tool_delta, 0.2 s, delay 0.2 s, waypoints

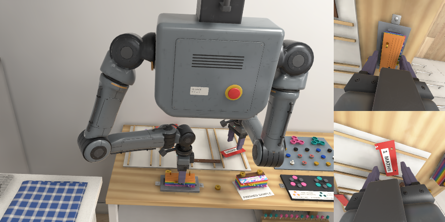R 381 861 1177, -1 100 2, 45 3 -89, 62. L 102 872 948, 0 100 0, 0 0 -100, 62. Base. Camera 1692, 2 51 86, 100 -5 0

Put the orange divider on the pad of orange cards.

R500500500500500500500 L501444495500501471500 B500500500
